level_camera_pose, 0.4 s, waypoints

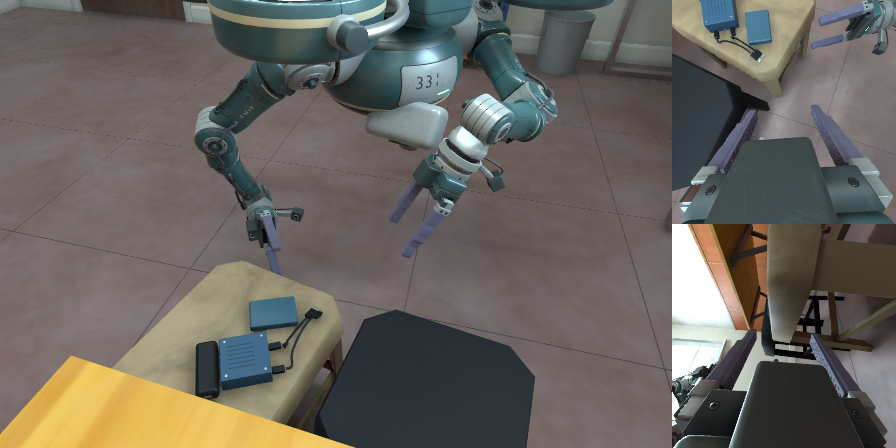R -116 667 699, 30 0 -95, 0 100 0, 80. L 114 520 621, -46 88 -6, -14 0 99, 80. Camera 940, 0 63 78, 100 0 0
R471667425530500405500600500080 L529630405454588494486500599080

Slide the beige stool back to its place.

R470667428530500404500600500080
